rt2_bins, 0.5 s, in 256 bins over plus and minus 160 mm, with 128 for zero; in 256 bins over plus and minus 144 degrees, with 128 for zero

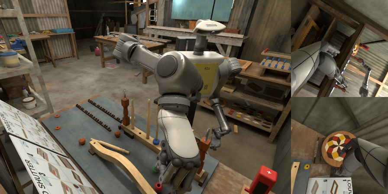R 823 -336 1076, 9 -33 -94, 97 26 0, 29, tips 14 20 134, 17 82 135, 7 47 80, -11 44 71. L 259 138 635, 32 -56 77, -84 22 50, 104, tips 9 10 133, 25 -112 135, 6 -113 135, -11 -113 131. Base. Camera 1028 -398 1395, -87 6 -49, 6 100 2

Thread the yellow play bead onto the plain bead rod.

0 126 127 39 128 128 128 184 128 128 128 128 128 128 128 128 128 128 128 128 128 128 128 128 128 128 0 128 128 128 128 128 128 128 128 128 128 128 128 128 128 128
